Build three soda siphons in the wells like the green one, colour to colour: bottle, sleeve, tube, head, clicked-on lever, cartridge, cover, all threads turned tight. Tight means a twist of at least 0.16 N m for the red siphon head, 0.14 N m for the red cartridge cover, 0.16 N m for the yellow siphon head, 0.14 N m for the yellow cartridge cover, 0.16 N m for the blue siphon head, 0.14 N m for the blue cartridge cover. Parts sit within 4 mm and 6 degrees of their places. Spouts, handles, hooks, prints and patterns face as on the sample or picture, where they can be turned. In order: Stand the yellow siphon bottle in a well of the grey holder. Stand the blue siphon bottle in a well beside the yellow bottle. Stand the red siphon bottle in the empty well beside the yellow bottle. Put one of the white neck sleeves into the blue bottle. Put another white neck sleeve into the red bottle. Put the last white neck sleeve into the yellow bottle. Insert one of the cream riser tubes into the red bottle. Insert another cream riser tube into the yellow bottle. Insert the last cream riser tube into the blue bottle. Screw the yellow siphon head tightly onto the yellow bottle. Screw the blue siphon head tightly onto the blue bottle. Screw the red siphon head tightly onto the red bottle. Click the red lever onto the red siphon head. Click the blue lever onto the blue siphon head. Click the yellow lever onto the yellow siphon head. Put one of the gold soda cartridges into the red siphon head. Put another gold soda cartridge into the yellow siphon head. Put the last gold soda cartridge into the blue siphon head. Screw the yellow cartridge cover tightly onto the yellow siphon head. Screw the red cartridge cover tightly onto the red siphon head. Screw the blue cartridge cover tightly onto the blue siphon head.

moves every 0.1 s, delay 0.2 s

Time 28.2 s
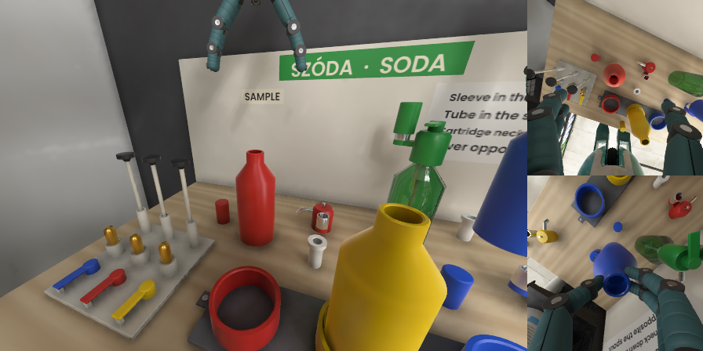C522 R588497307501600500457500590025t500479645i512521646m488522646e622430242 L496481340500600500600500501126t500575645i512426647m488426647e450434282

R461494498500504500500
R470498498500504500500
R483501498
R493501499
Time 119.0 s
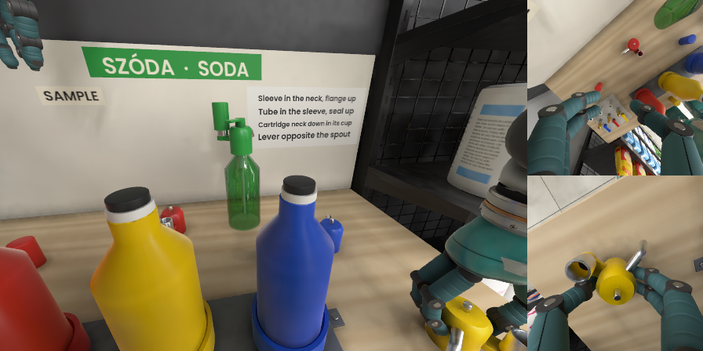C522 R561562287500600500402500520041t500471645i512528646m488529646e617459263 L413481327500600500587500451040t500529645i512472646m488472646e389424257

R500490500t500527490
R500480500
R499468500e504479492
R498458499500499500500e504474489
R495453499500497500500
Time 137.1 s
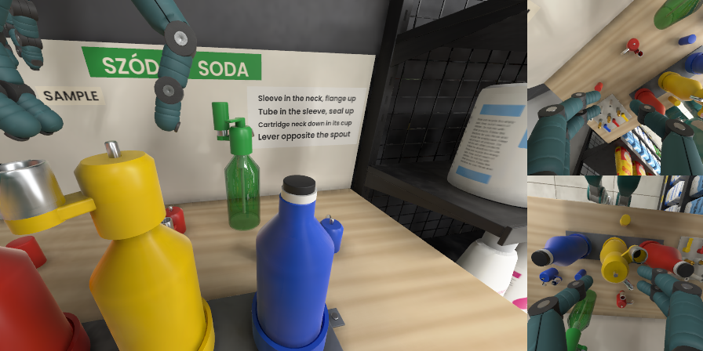C522 R470499284500600500414500449061t500460646i512539646m488539646e545438285 L413481327500600500587500451040t500529645i512472646m488472646e389424257

R500500500500446501500
R500500501500447500500
R500501500501447500500e499508502
R500500500501446500500
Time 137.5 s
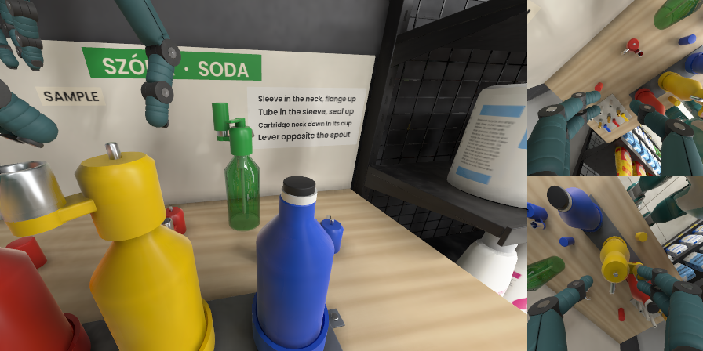C522 R470500285500600500485500401061t500460646i512539646m488539646e545444286 L413481327500600500587500451040t500529645i512472646m488472646e389424257

R500499500500446500500
R500500500500446500500e499507502
R500501500501446501500
R500500500501447501500
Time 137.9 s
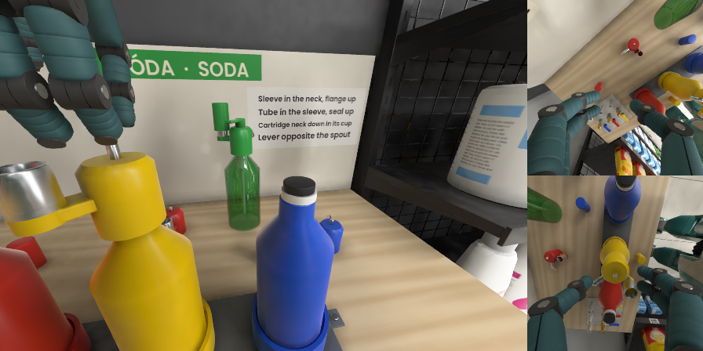C522 R470499285500600500560500420061t500460646i512539646m488539646e544447287 L413481327500600500587500451040t500529645i512472646m488472646e389424257

R500500500500447500500e499505501
R500500500500452500500
R500500500500467500500
R500500500500484500500
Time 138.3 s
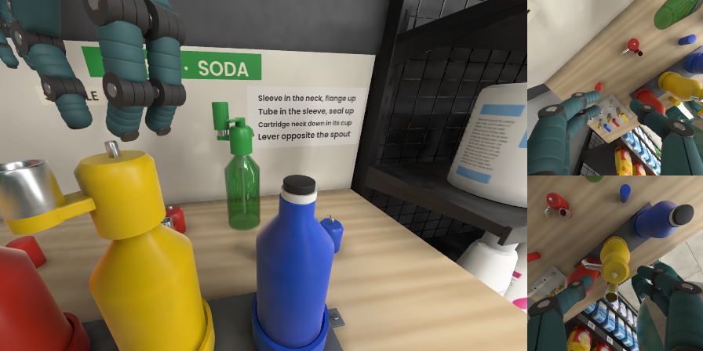C522 R470499284500600500596500474061t500460646i512539646m488539646e544449288 L413481327500600500587500451040t500529645i512472646m488472646e389424257

R500500500500494500500
hold
hold
R499507501
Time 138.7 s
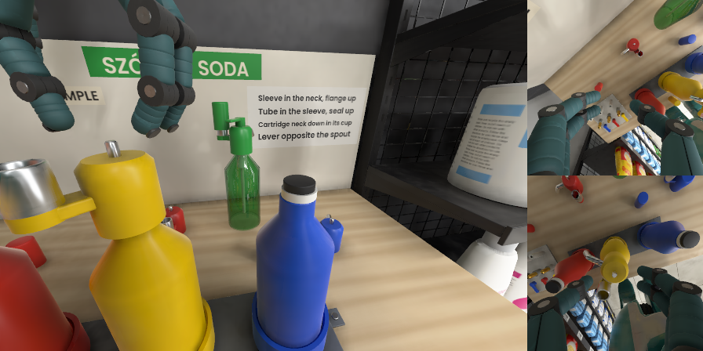C522 R470499284500600500599500488061t500460646i512539646m488539646e544450288 L413481327500600500587500451040t500529645i512472646m488472646e388424257

R499515501
R499522501
R499524500t500504500i500496501m500496501
R500522500t500512500i500488501m500488501
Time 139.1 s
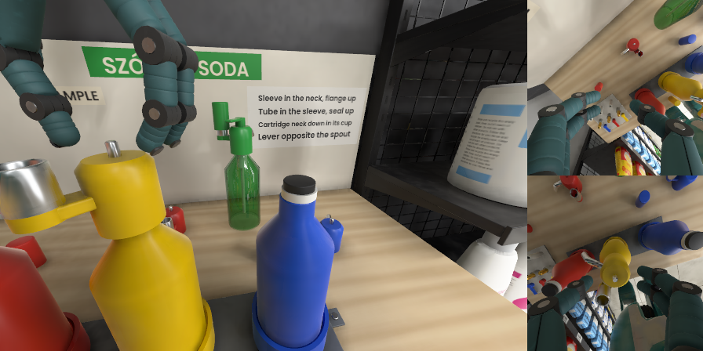C522 R469505285500600500599500488061t500460646i512539646m488539646e544453288 L413481327500600500587500451040t500529645i512472646m488472646e388424257

R500516500t500505500i500496500m500496500
R500508500t500509498i500493499m500493499
Rt500522494i500483496m500483496
Rt500533487i500474492m500474492
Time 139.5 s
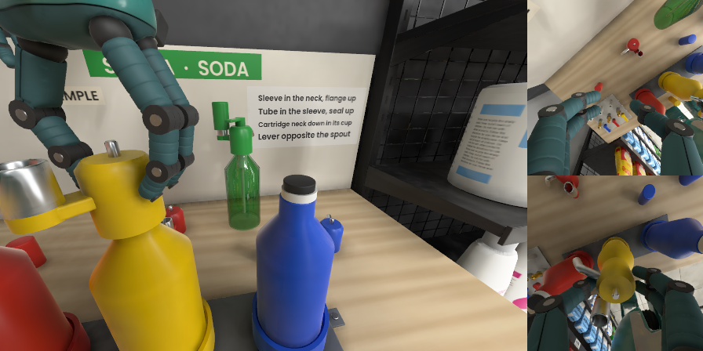C522 R469511285500600500599500488046t500468645i512531646m488532647e544457289 L413481327500600500587500451040t500529645i512472646m488472646e388424257

Rt500533486i500474492m500473491
hold
R500500500500503500500t500530488i500476493m500474492
R500501500500519500500t500529489i500477493m500475493e501496500
R500503500500536500500t500528489i500478493m500476493
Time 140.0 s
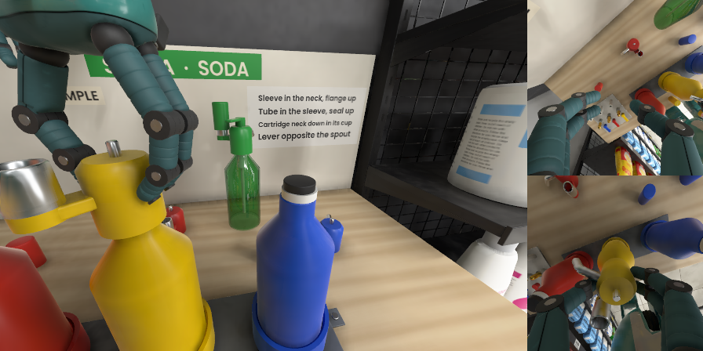C522 R469512285500600500599500488040t500471645i512528646m488530646e544457289 L413481327500600500587500451040t500529645i512472646m488472646e389424257

R500503501500547500500t500527490i500478494
R500503501500553500500i500479494
R500503501500555500500e501496499
R500503500500555500500
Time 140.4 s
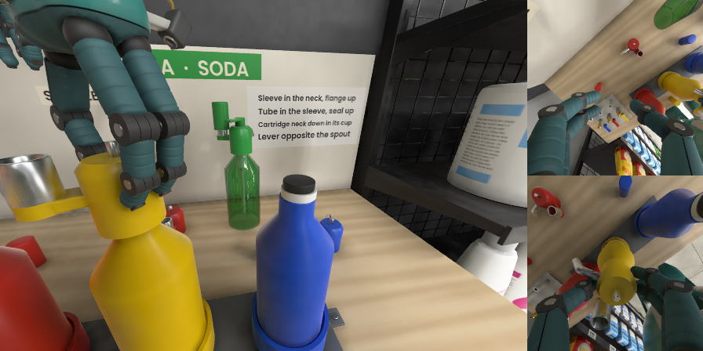C522 R469512285500600500579500438040t500471645i512528646m488530646e544456289 L413481327500600500587500451040t500529645i512472646m488472646e388424257

R500503500499555500500m500477493
R500503501499555500500t500526491
R500503501500555499500e499495500
R499503500500555499500
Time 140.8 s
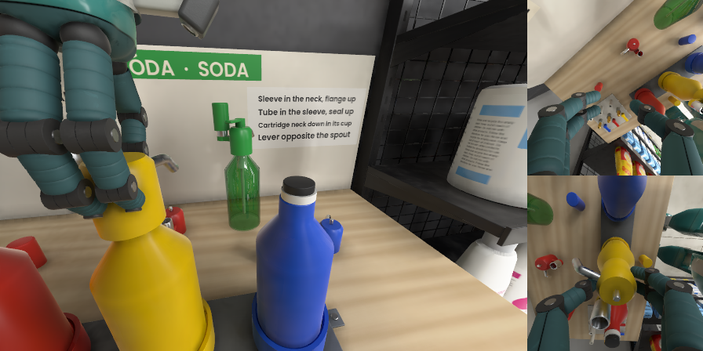C522 R470512285500600500499500400040t500471645i512528646m488530646e545455289 L413481327500600500587500451040t500529645i512472646m488472646e389424257

R500503500499555500500
R500503500499555500500e501495499
R500504500500555500500
R500503501500556499500
